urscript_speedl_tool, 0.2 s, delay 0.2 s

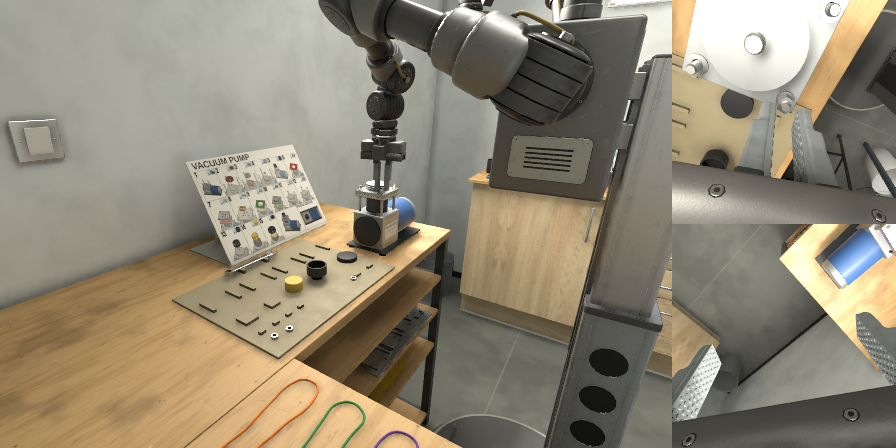R 376 -88 1179, -1 100 0, -91 -1 -41, 110. L 124 245 987, 0 100 0, 91 0 -42, 15. Base. Camera 444, 0 34 94, 100 0 0

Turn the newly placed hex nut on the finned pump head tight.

speedl(in_tool([0.000, 0.000, 0.000, 0.00, 0.00, 0.00]), a=5) # right
rq_move(0) # right
speedl(in_tool([0.004, 0.016, 0.000, 0.01, 0.00, -2.25]), a=5) # left
rq_move(221) # left
set_base([0.000, 0.000, 0.00])
